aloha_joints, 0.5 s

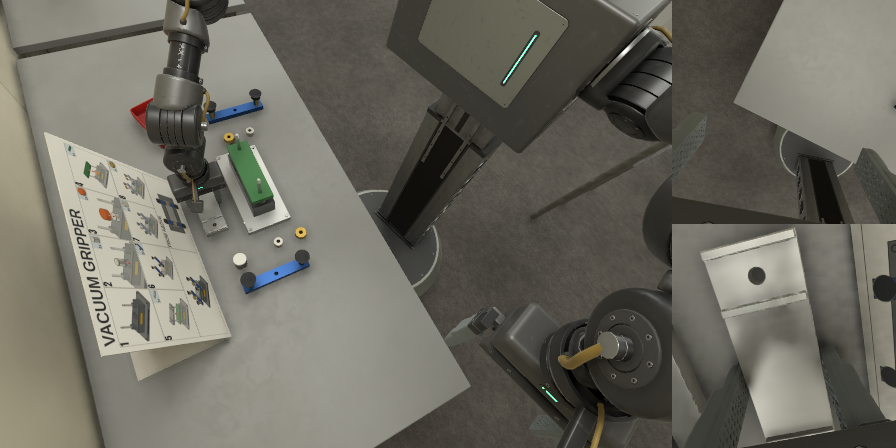R joints 80 24 -120 70 -56 2 -115, 574 -271 14, 0 0 -100, 96 -27 0, 52. L joints 138 33 -133 94 -75 38 141, 532 342 434, 0 0 -100, 0 -100 0, 110. Torso joints 838. Base. Camera 714 206 840, -38 -25 -89, -73 67 12
[2.408, 0.576, -2.328, 1.643, -1.302, 0.655, 2.461, 1.00, 1.405, 0.420, -2.088, 1.227, -0.970, 0.041, -2.003, 0.47, 0.838, 0.000, 0.000, 0.000]

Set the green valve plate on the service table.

[2.408, 0.576, -2.328, 1.643, -1.302, 0.656, 2.461, 1.00, 1.410, 0.424, -2.086, 1.236, -0.975, 0.040, -2.000, 0.61, 0.838, 0.000, 0.000, 0.000]
